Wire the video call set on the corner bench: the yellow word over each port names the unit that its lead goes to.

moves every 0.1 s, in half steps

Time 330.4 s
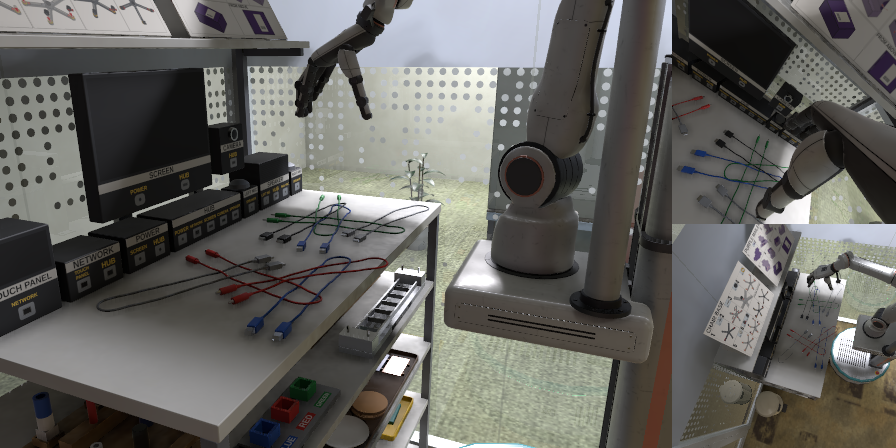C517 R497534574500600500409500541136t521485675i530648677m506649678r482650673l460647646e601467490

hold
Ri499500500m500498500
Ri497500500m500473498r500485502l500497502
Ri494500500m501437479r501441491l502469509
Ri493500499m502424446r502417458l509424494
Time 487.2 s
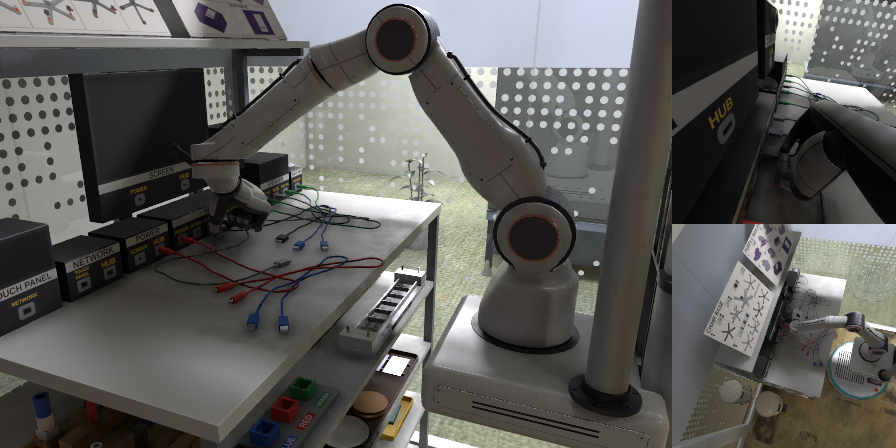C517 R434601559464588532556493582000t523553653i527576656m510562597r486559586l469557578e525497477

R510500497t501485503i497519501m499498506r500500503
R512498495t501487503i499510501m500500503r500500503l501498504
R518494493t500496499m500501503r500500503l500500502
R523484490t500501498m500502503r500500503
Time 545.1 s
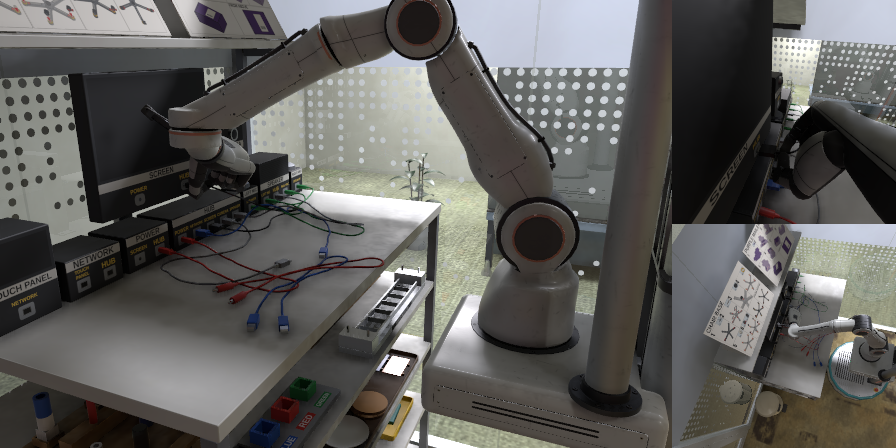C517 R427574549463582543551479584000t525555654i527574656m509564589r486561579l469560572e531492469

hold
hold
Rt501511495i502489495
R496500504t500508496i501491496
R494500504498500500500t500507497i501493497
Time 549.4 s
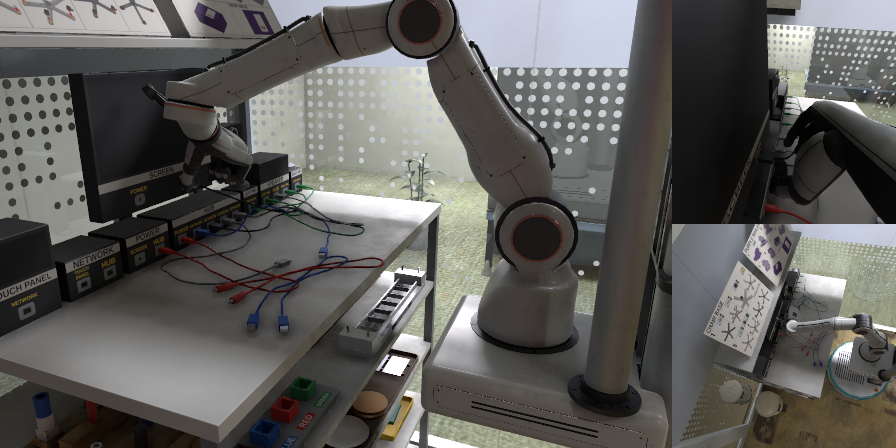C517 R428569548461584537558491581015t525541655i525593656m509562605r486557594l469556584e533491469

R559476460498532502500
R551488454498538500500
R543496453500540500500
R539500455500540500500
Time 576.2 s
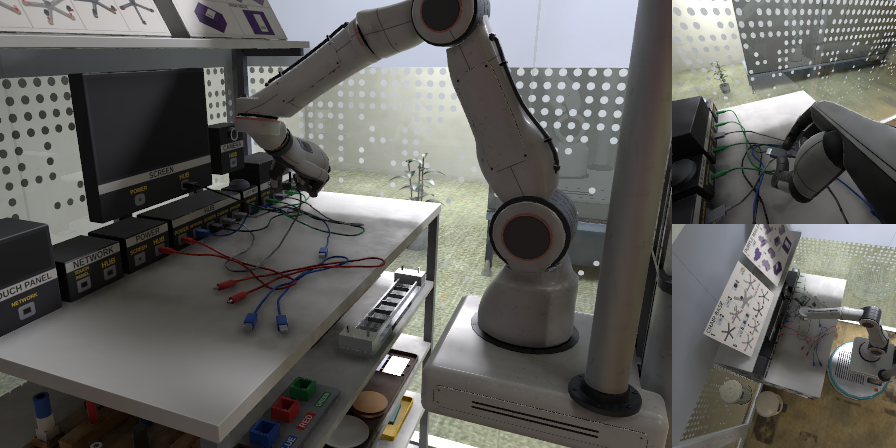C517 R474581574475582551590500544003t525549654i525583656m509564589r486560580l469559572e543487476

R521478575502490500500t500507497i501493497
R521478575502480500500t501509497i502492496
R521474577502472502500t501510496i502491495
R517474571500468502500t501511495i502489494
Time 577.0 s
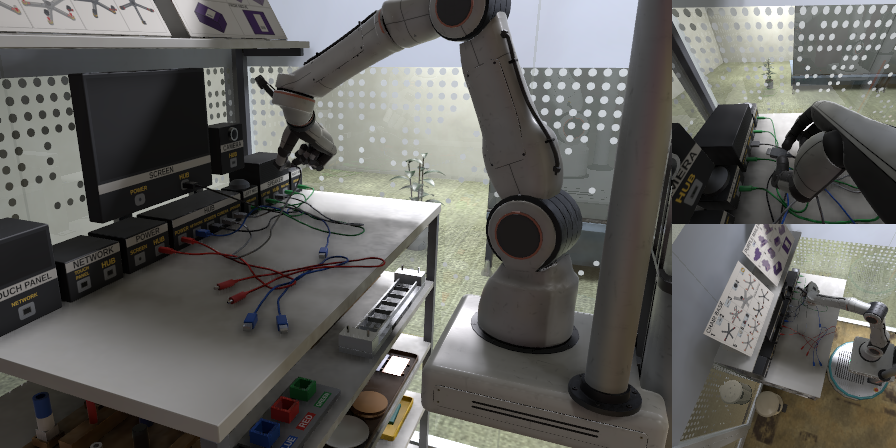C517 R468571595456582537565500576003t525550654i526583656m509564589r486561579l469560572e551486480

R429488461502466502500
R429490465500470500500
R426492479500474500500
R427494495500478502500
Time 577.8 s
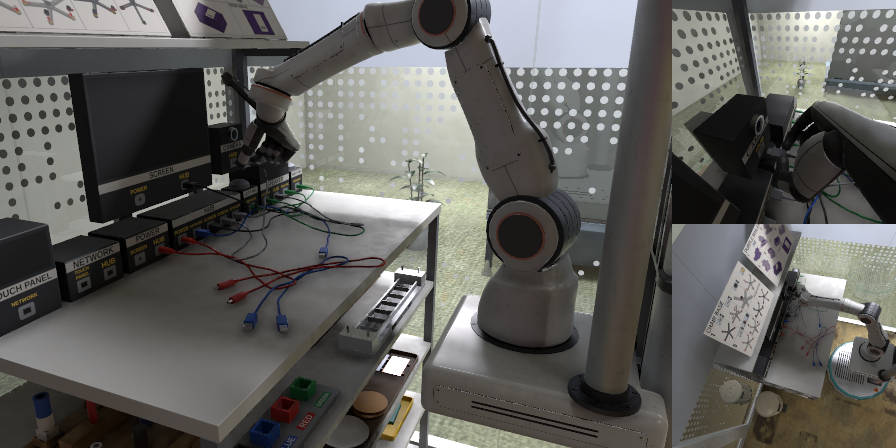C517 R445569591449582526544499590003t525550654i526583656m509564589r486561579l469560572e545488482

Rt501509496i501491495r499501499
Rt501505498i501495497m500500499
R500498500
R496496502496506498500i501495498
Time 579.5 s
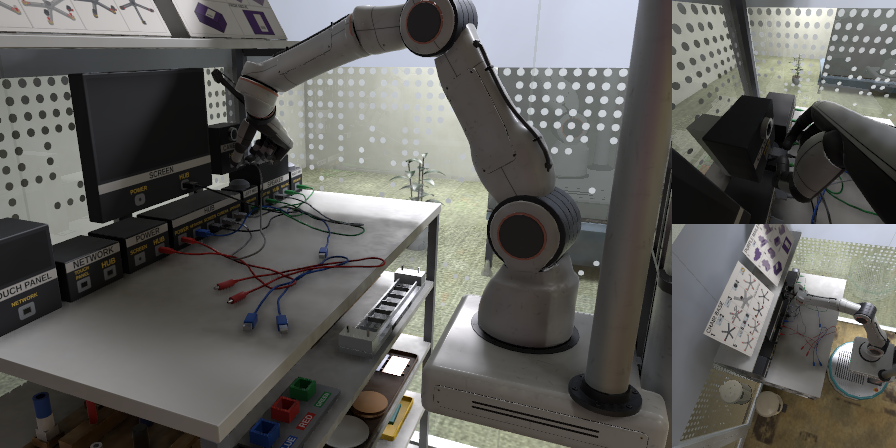C517 R442569592452584525548502587003t524550654i525584656m509564589r485561579l469560572e540491485

Rt505524487i505477486
R496498500t504524487i503475485r500500499
R494500498500502500500
R496500500500504500500
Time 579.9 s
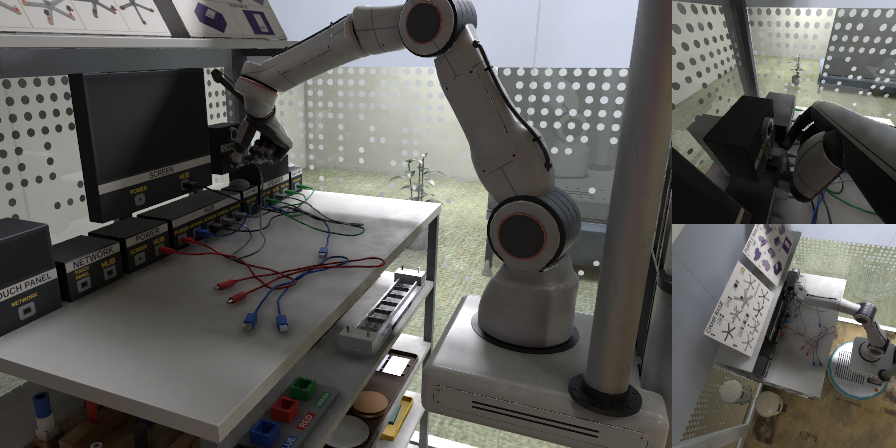C517 R441569592452584525549502587002t524551654i526584656m509564589r486561580l468560573e540492485

R494500500500504500500
R492498501500504500500
R492500501500504500500
R492500501
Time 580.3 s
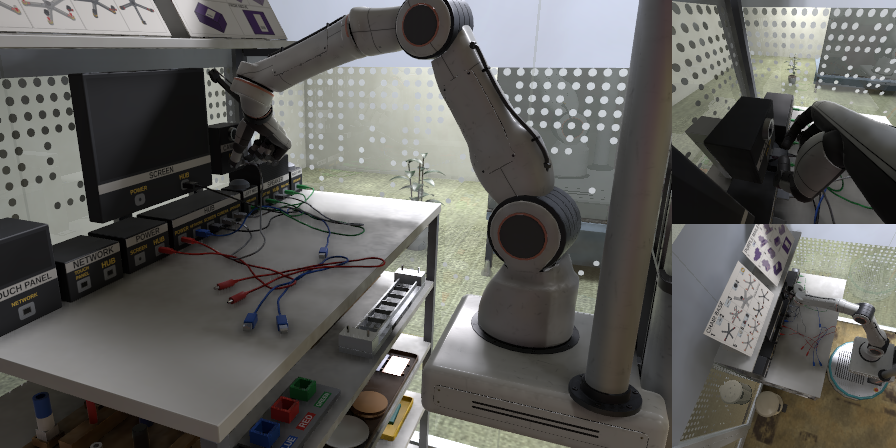C517 R441569593453584527552502585002t523551654i527584657m509564589r486561579l468560573e538492485

R492500501500502500500t507524488l501500500
hold
hold
hold
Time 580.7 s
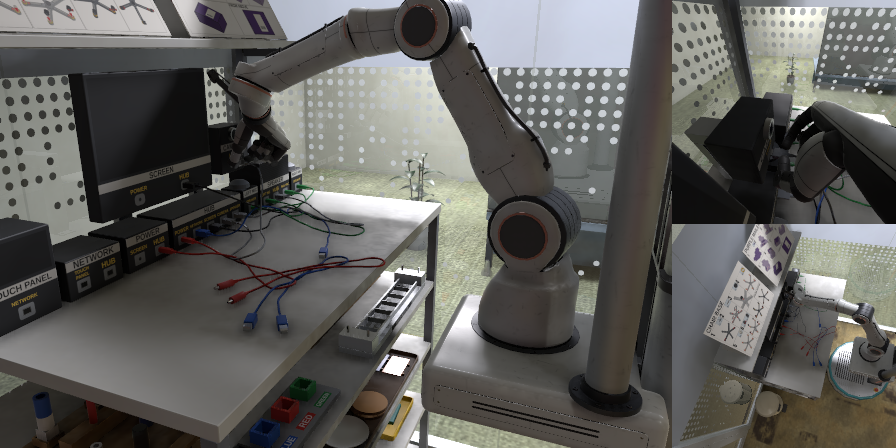C517 R441569593453584527553502585002t523551654i527584657m509564589r486561579l469560572e538493486

hold
R494500502502500506500t508525487i505473484
R494502500505500510500t508526486i505473483
R492500501502504502500t509527486
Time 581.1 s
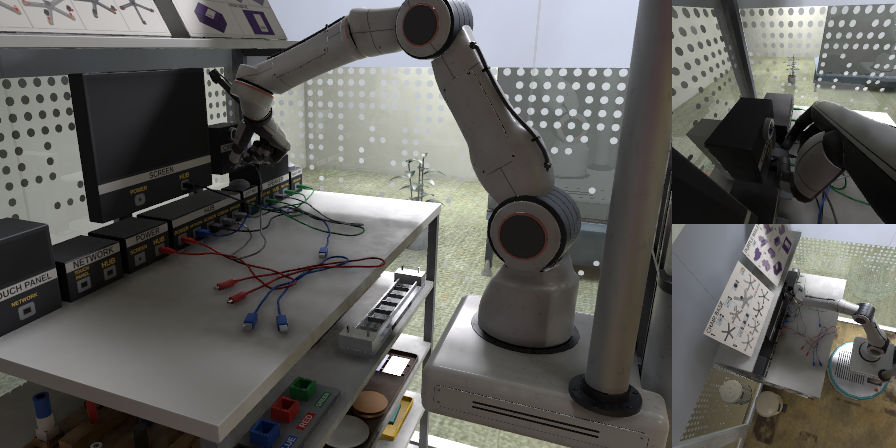C517 R440569593450582529553503585002t522551654i525584657m509564589r486561579l469560572e539492485

R492498501497508492500
R492496503495502488500
R494496504495492490500
R499498508500490500500
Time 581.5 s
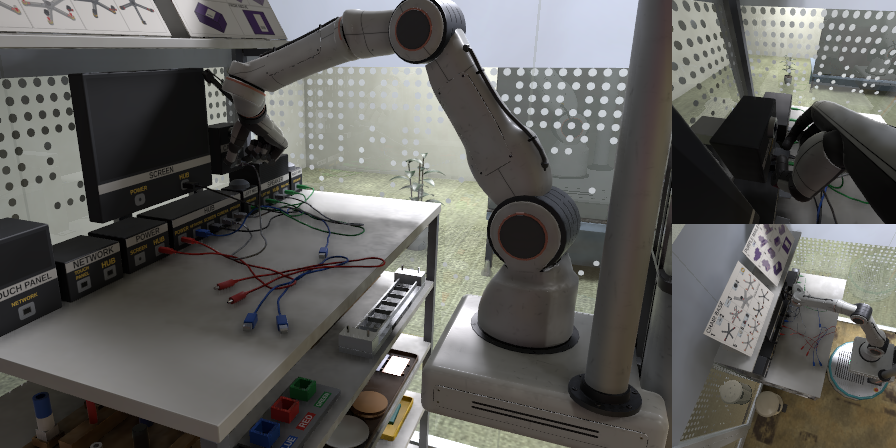C517 R440569593455585528555502584002t526550654i525584657m509564589r486561579l469560572e536494486

R500500506503492510500
R498502502505498512500
R496502500503504508500
R494498500500506502500
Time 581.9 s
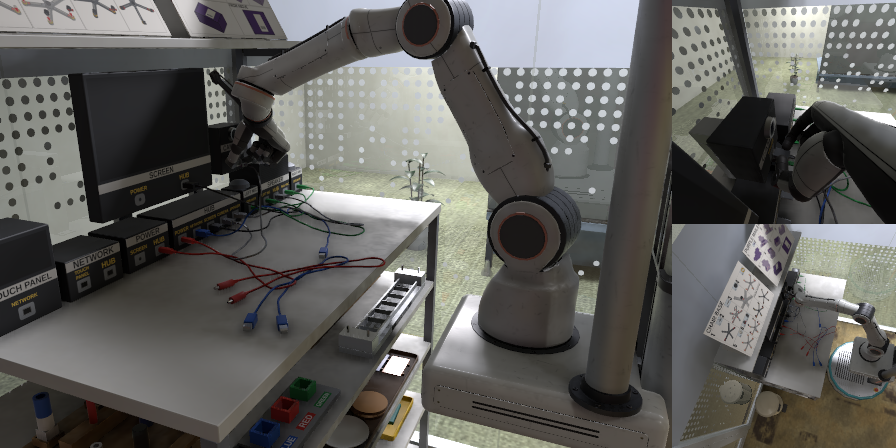C517 R440569593450582528552503586002t526550655i525583657m509564589r486561579l469560572e538492485

R494496500498506496500
hold
R496498502500500498500
hold
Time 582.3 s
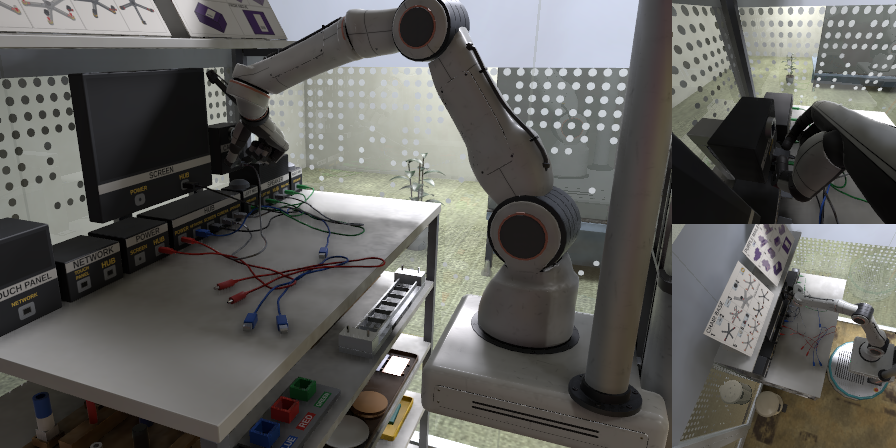C517 R440569593452583529554503584002t526550655i525583657m509564589r486561579l469560572e537493486

hold
R496496504500498498500
R496496506498496498500
R497496508498496498500
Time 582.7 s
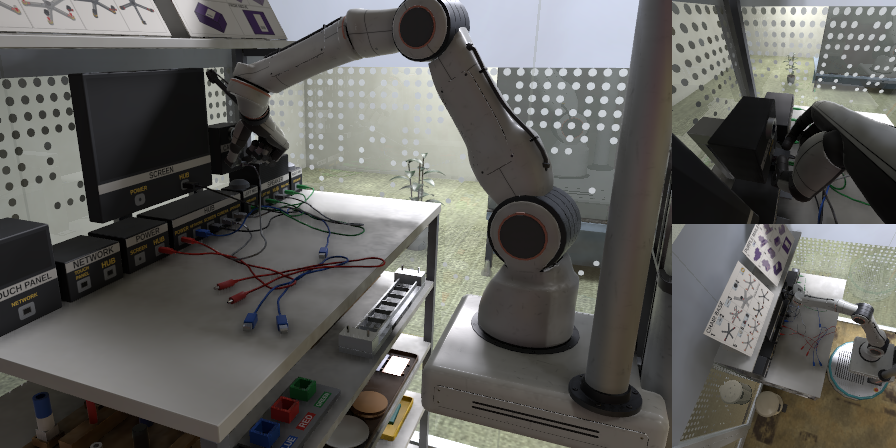C517 R440569593452584527553503585002t525550655i525583657m509564589r486561579l469560572e537493486

R497496508500496498500
R496498506500496500500
R494500504502498504500
R494502504504500506500
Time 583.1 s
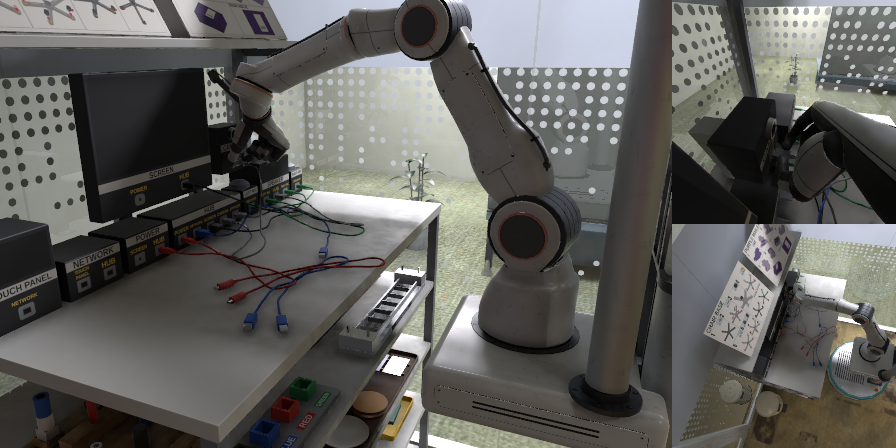C517 R440569593451583527551503586002t525550654i525583657m509564589r486561579l469560572e538493486

R494502502502502506500
hold
hold
R498500502502502498500t506526486i506475484m500500499r500501499
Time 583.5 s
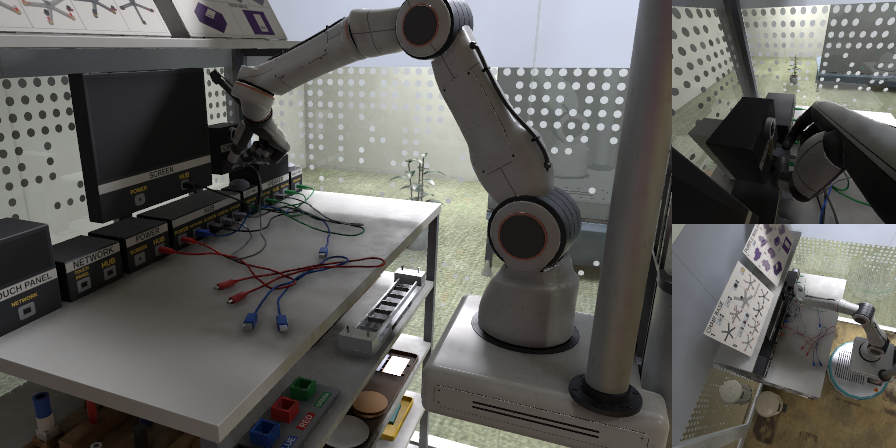C517 R440569593450582528552503585002t525550654i525583657m509564589r486561579l469560572e538492486

R502500500502502496500t505522489i505478487l500500499
Rt504518492i503482490m500501498r500502498l500501498
Rt503514494i503486492m500501498
R504502502t503509496i502490495
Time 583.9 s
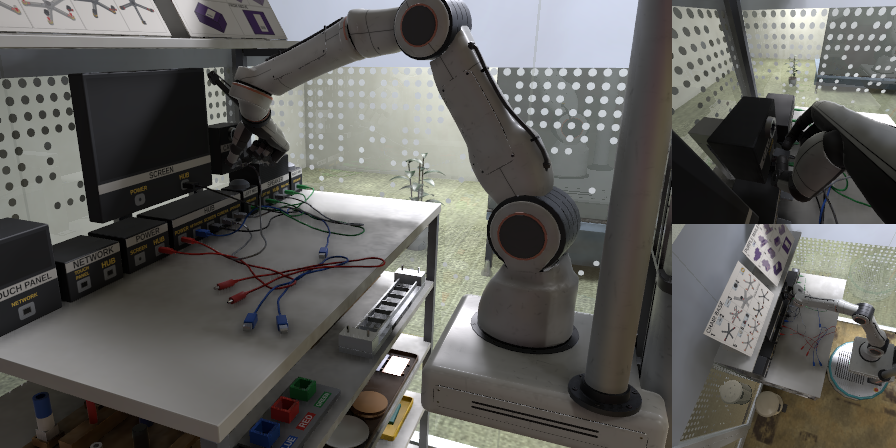C517 R440569593451582529553501585003t526550655i525583657m509565587r486562578l468561571e538492485

R506504500t502506497i501493496r499500500
R506504500t501505498i501494497m500500501l501499501
R506502500t500505498i501495497m500499502r500499501
Rt500504499i501496498
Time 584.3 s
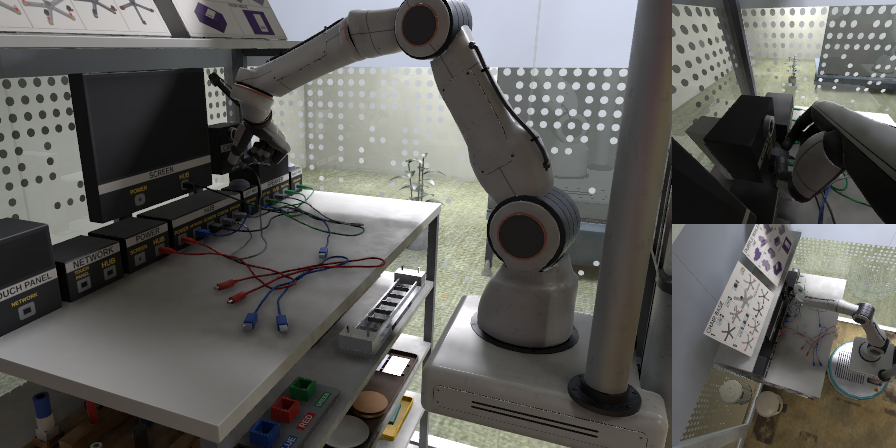C517 R440570593451582529553501585003t527549655i526583656m509564588r486562578l468560571e538492485

hold
Rt499504499i500497499m500500501r500500501l501499501
Rm500500502l501499502
Rt499503499r500499502
R504500500m500499502l501500502
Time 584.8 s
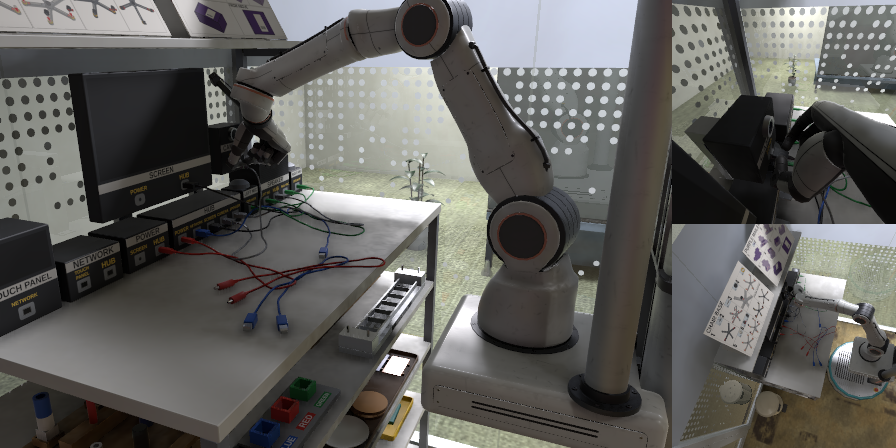C517 R440570593451582529553501585004t526549655i525583657m509564590r486561580l469559573e538492485

R506500498i500498499m500499502r500499502
Rm500499502l501499501
R506500498m500500502l501499501
R506500500
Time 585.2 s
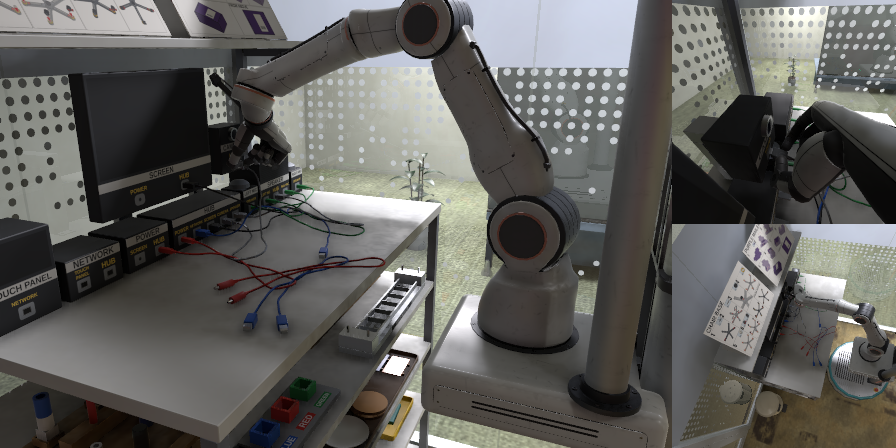C517 R441570593451583529553501585003t526548655i525583657m509563592r486560582l469558574e539492485

R506500500r499500501
Rt500503499
Rm500500502r500499501l500500501
R502498498r500499502l501500502
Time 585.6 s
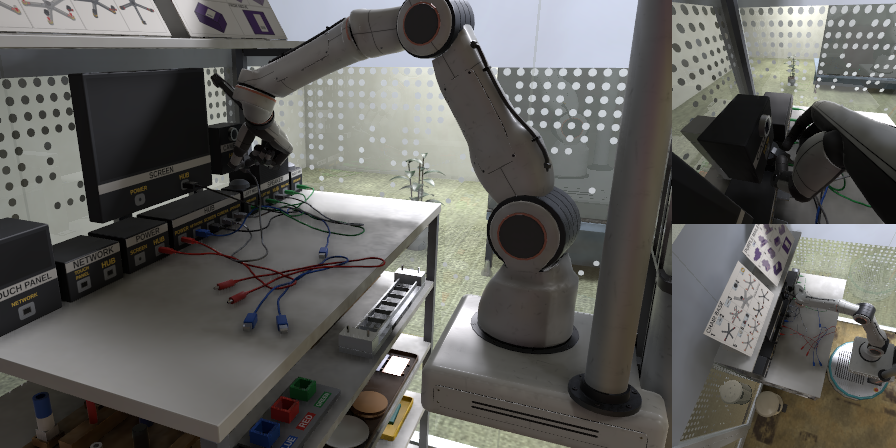C517 R442571593451583529553501585002t526549655i525583656m509563594r486559583l469558575e539492485

Rm500500502
Rt499502499m500500502
R504498498t500503499i501497499r500500501l500499501
R513500491t500506497i501494497m500500501r500500499
R525502482t500508496i501492496m500500497r500501498l500501498
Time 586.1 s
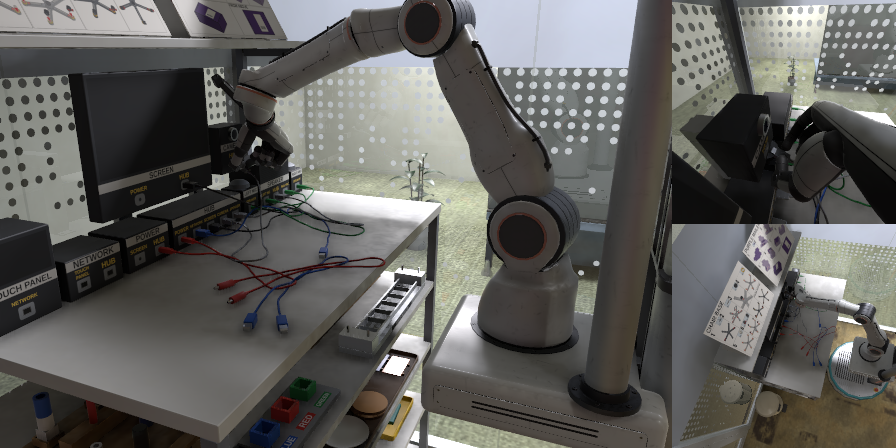C517 R443571592451583529553501585002t526550655i526583657m509563596r486559585l469557577e540491484

R538506473498502498500t500509496m500500496r500501496l501501497
R548510465498506496500i502491496m500500496l501501497
R551514458495514492500t501509496m500501497r500501497l500501497
R551518450493520490500t501511495i502490495m500501497
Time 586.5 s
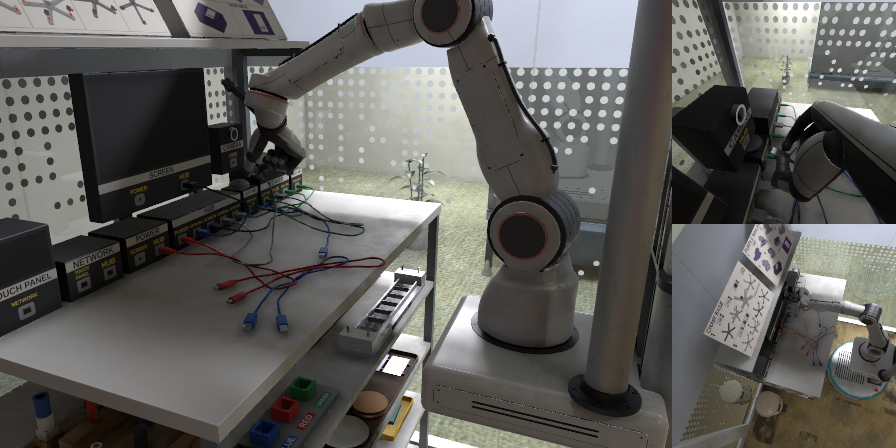C517 R452573585455584530557501582002t525550655i526583657m509563591r486560581l469558574e545488480

R544522447491524487500t501512495i501489495m500501499l500501499
R542524443489526485500t501513494i502488494
R538526441487528485500m500500501r500500501l501500501
R538530441487528487500t501514493m500499502
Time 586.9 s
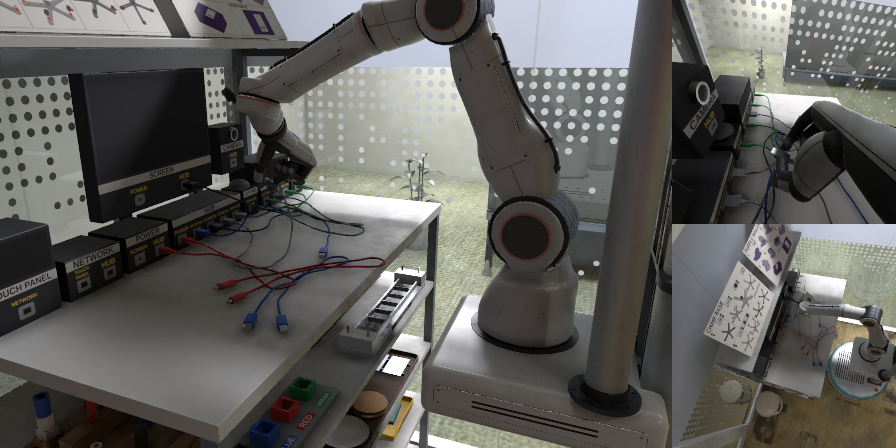C517 R462579573469590531572501570002t525550655i526583657m509564590r486561580l469559573e544487477

R534536447487528487500i502487493l501499502
R531544454485528487500t501515493i502486493
R526556464485526487500t502516492
R518564475487524489500
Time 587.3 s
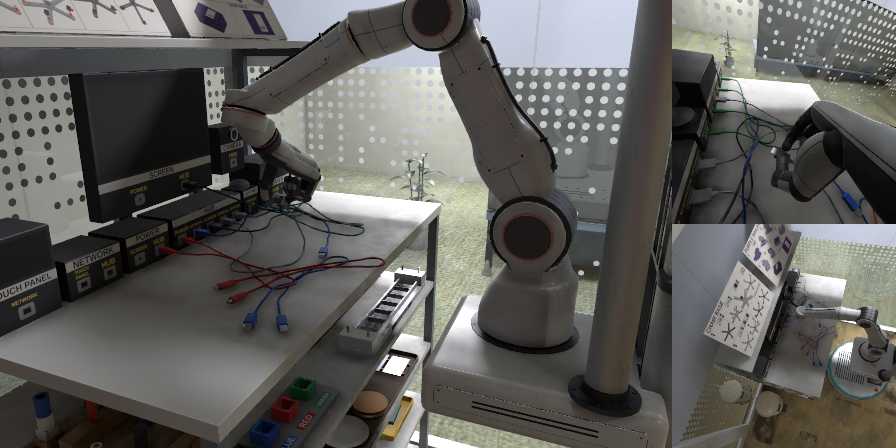C517 R469589563482595527584500554002t525550655i525583657m509563592r486560582l469558574e539490478

R511562485489518493500t502517491i503485492
R507556491492512497500
R506540498t502518491i503484491m500501499l500501499
R504526498
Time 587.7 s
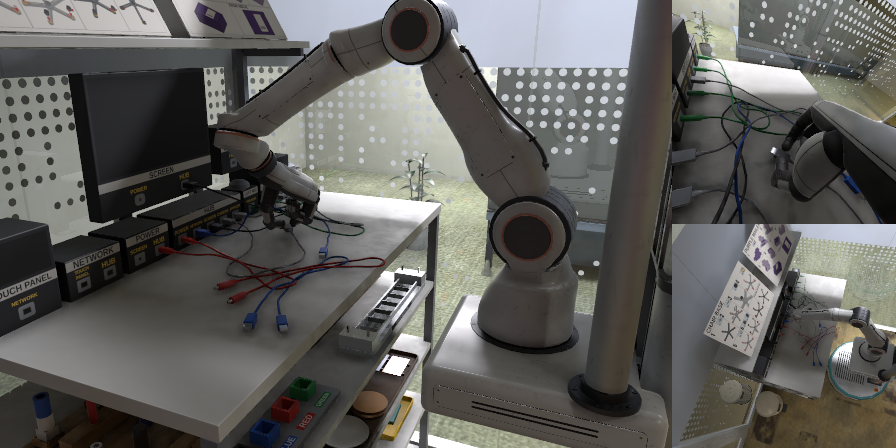C517 R471601561488596524589500545002t526550655i525583657m509563592r486560582l469558574e532494481

Rt502519490i504483490r499500499
R502502500t502515492i503486493m500500498r499501498l500500499
Rt501511494i502490495m500501497r499501497l500501498
Rt501510495i500491495r500501498
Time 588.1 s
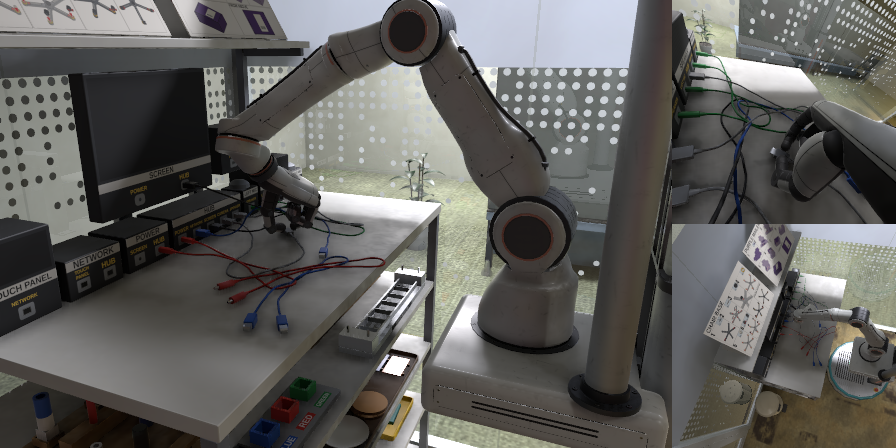C517 R471602560488596524589500546002t526550655i527583657m509564589r485561580l468559573e532495482

Rt501509496i501492496m500500499l500500499
R500500498t500504498i500496498m500499501l501499501
R500502498t500499500i501500500r500500501l500499501
R502502500i500501500m500500501
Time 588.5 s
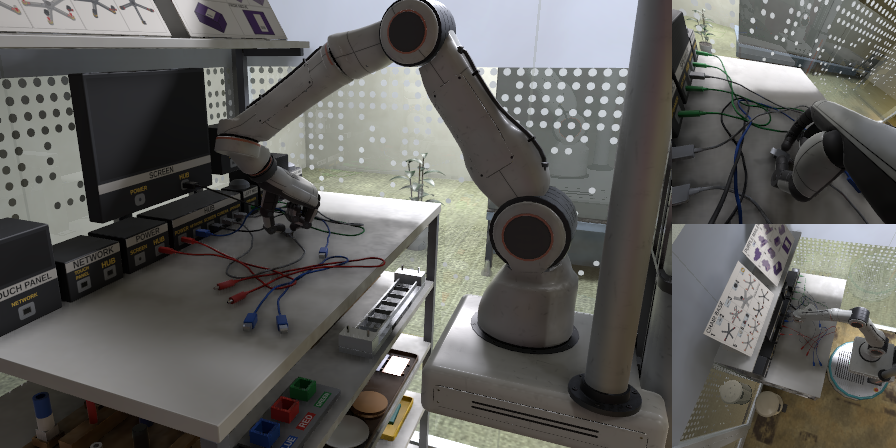C517 R470603560488596524589500546002t525549655i526583657m509564589r486561579l468559572e531495482

Rt500498500i500502500
Rt500496500i499504500m500500503r500499502l501500502
Rt500494500i499507500m500499508r500500505l501500504
R504500496508502503500t499495500i499505500m500497511r500497508l502498507
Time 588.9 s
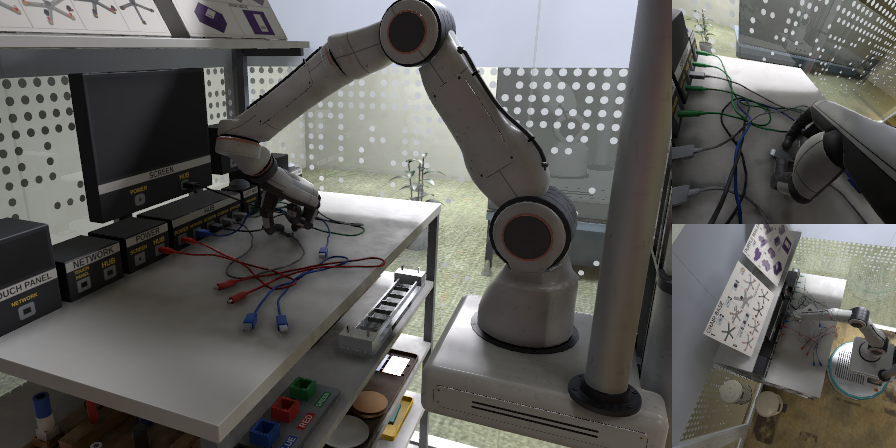C517 R471603560488596524589500546007t525547655i526586657m509564591r486561581l468559574e532495482

R505502492519502511500i499503500m500499510r500499504l501499504
R505504488527502514500m500500507r500496506l502497505
R507504487529504514500m500500504r500497505l501498504
R507504487529504514500t500501499m500500503l501498504
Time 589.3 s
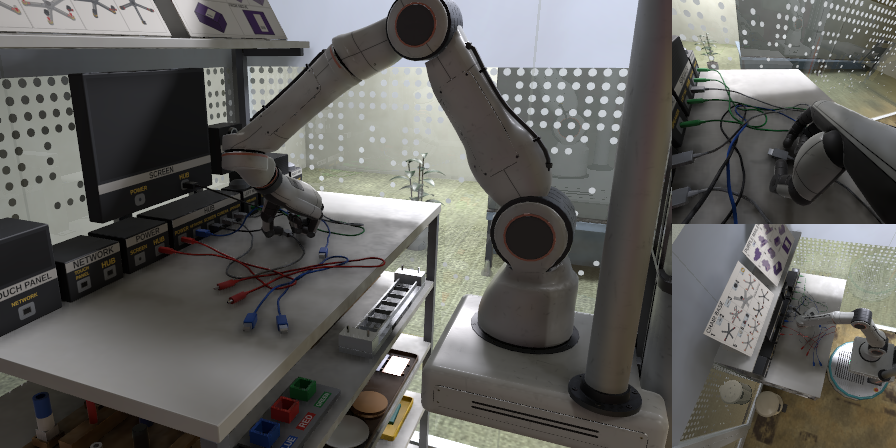C517 R471604559480589540590500544012t525542655i525590657m509562604r486556590l470555582e534492478

R507502489527504514500r500500503l500500503
R505500492519502511500r500501502
hold
hold
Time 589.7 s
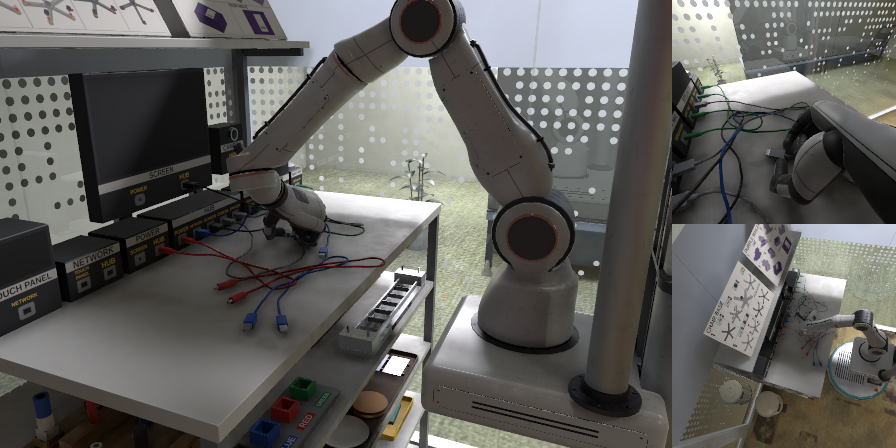C517 R472604558475581553591500542011t525543654i525590657m509562605r486557594l470555584e534491475

hold
hold
hold
R502500502
hold
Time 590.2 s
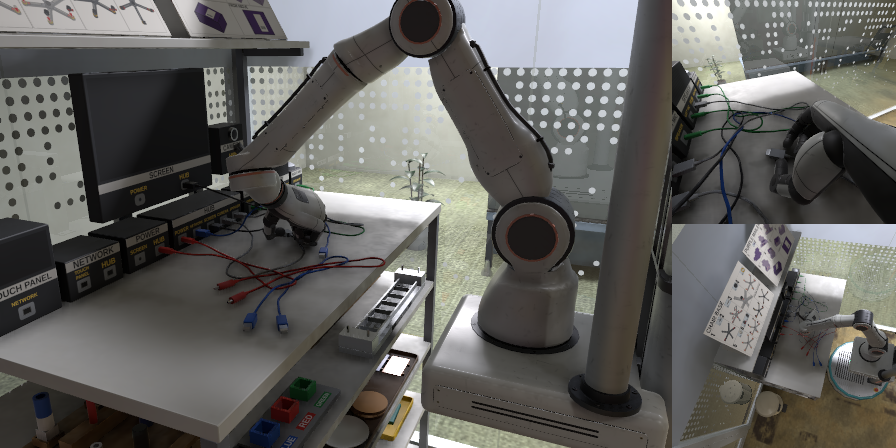C517 R471604559475581553591500542011t525543654i525590657m509562605r486557594l470555585e534492475

hold
hold
R504500500500498500500
R504504498500496500500
R504506498500496500500
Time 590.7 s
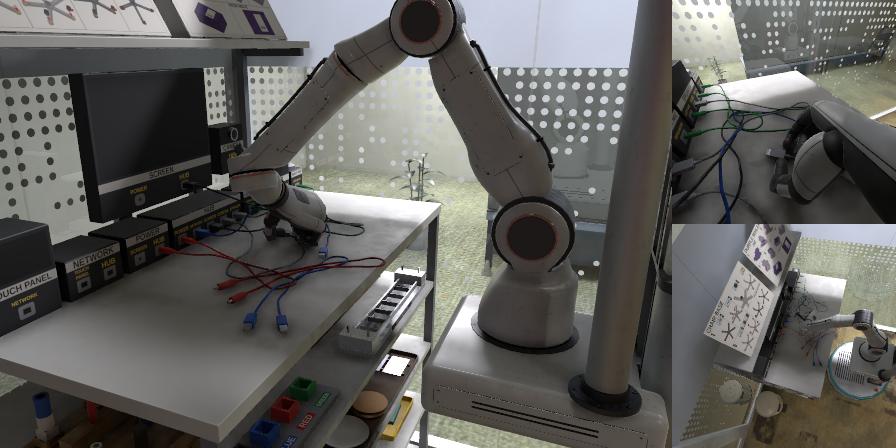C517 R472604559475581552590500543011t525543654i525590657m509562605r486557594l470555585e534491475

R504506498500496500500
R504506500
R504506500i499500500
Rl501500500
hold
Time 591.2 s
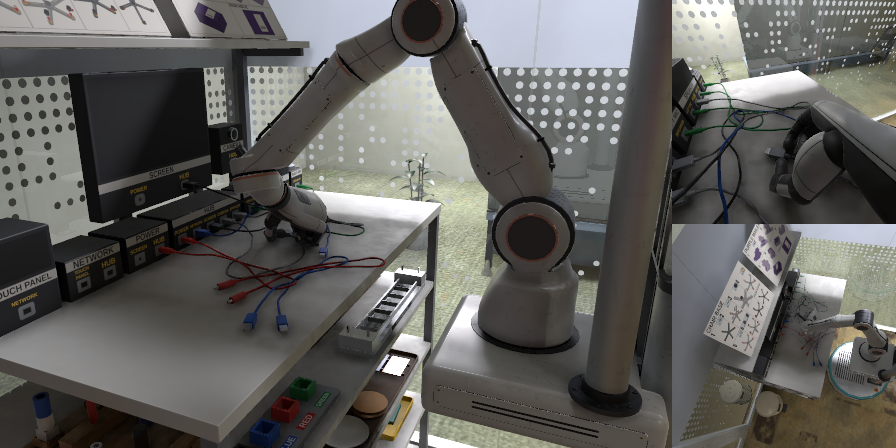C517 R472605559474581552589500545011t525543654i525589656m509562605r486557594l470555585e535491475

Rt499502501i500498501
Rt499504501i500496501
Rt499505500
Ri500495500
Rt499503500i501495500
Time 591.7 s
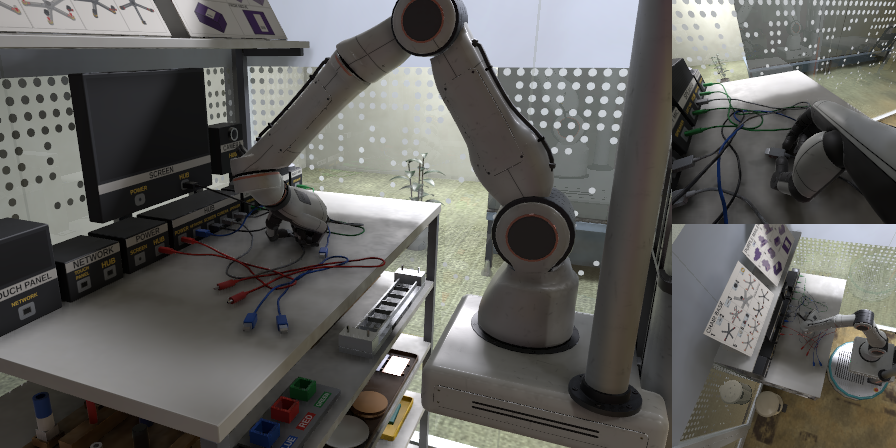C517 R472605559474582552589500545004t525548654i525585656m509562605r486557594l470555584e535491475

hold
Rt499501499i500498499
Rt500506497i501494497m500500496r500501497l500501497
Rt501511495i502490494m500499495r500500496l500500496
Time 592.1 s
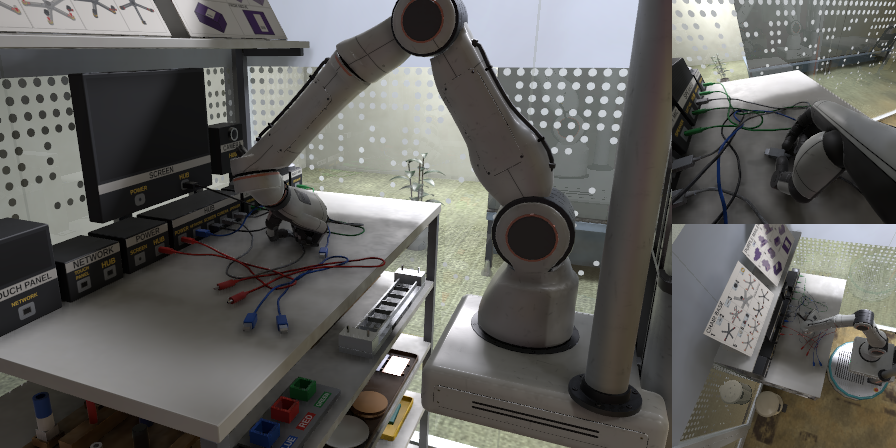C517 R472605559474582551589500545003t525548654i526583656m509562603r486557592l470556583e535491475

Rt501511495i502489494r500500496l501500496
Rt501512495i502488494m500500495r500500496l501501496
R502500500i502488495m500500495r500500496
R502498500m500500496r500501496l500501497
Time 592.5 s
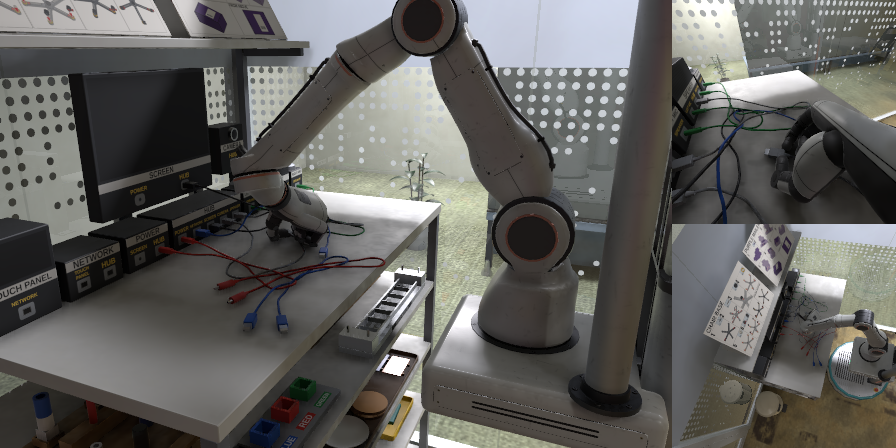C517 R472605559474582551589500545002t526549654i526583656m509561597r486557587l470557578e535491475

R502494500m500500496r500501496l500501497
R500488500t500511496i501490495m500500496r500501496l500501497
R500482500t500506498i501494497m500500496r500501496l500501497
R502480500t500505498i501495497m500501496r499501497l500501497
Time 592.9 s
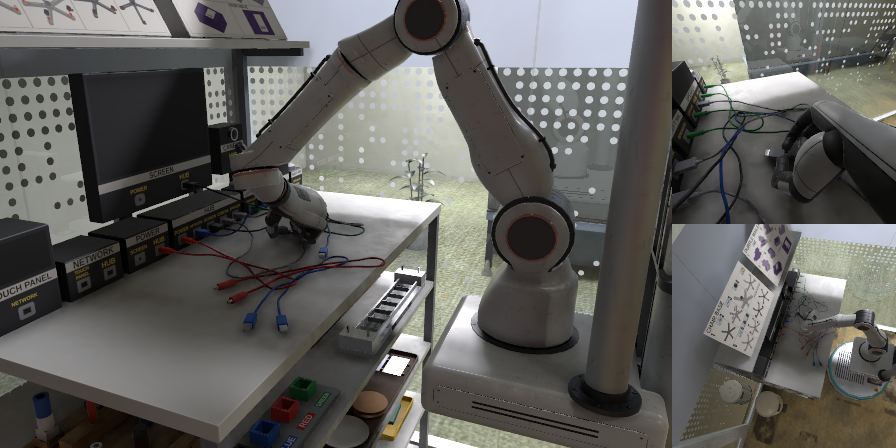C517 R472603559474581552589500545002t525549654i526583656m509561592r486558582l470558574e536490475

R502476500r499501497
R502474500m500502498r499502498
R502482500t501505498i501495498m500502499l500501499
hold
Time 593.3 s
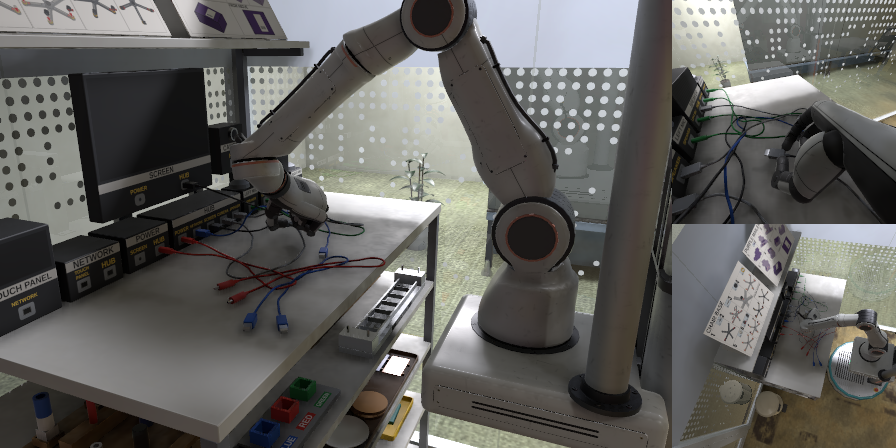C517 R472599559474581552589500545003t525549654i526583656m509564589r486560580l469560572e538489474

hold
R502500500502500500500
hold
R502488500
